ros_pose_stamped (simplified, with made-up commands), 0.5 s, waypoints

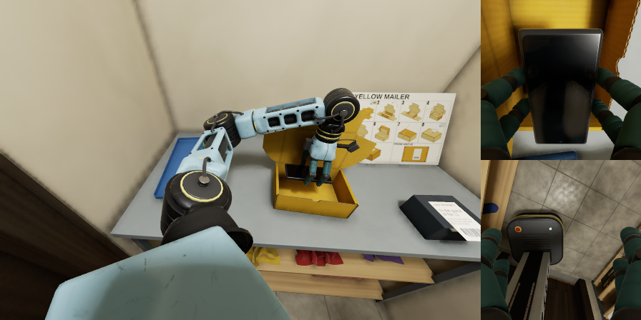R 416 -200 982, -1 0 -100, 0 -100 0, 112, tips 18 -66 131, 19 66 131, -19 66 131, -19 -66 131. L 432 333 939, -3 0 -100, -51 -86 1, 61, tips 19 39 131, 19 -39 131, -19 -39 131, -19 39 131. Base. Head 68 41. Camera 85 79 1310, 28 70 -65, 93 -37 0
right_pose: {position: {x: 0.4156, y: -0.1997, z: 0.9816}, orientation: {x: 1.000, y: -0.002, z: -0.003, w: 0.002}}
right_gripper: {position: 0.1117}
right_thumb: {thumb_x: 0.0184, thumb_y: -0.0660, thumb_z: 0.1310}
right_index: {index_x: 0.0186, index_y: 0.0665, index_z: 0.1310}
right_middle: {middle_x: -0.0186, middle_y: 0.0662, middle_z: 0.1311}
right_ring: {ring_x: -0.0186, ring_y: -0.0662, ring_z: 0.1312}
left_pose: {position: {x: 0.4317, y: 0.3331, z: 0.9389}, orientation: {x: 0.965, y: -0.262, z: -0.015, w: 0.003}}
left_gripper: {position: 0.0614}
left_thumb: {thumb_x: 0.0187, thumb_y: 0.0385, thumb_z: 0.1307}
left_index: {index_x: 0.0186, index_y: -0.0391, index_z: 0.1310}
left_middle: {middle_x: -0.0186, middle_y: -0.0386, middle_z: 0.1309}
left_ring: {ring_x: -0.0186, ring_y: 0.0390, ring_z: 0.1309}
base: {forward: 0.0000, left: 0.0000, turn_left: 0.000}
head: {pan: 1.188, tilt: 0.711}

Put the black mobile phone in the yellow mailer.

right_pose: {position: {x: 0.4149, y: -0.1997, z: 0.9817}, orientation: {x: 1.000, y: -0.002, z: -0.003, w: 0.001}}
right_thumb: {thumb_x: 0.0184, thumb_y: -0.0659, thumb_z: 0.1311}
right_index: {index_x: 0.0186, index_y: 0.0664, index_z: 0.1311}
right_middle: {middle_x: -0.0186, middle_y: 0.0656, middle_z: 0.1313}
right_ring: {ring_x: -0.0186, ring_y: -0.0665, ring_z: 0.1315}
left_pose: {position: {x: 0.4506, y: 0.3235, z: 0.8523}, orientation: {x: 0.963, y: -0.269, z: -0.002, w: 0.000}}
left_gripper: {position: 0.0464}
left_thumb: {thumb_x: 0.0187, thumb_y: 0.0137, thumb_z: 0.1259}
left_index: {index_x: 0.0186, index_y: -0.0017, index_z: 0.1210}
left_middle: {middle_x: -0.0186, middle_y: -0.0003, middle_z: 0.1199}
left_ring: {ring_x: -0.0186, ring_y: 0.0021, ring_z: 0.1209}
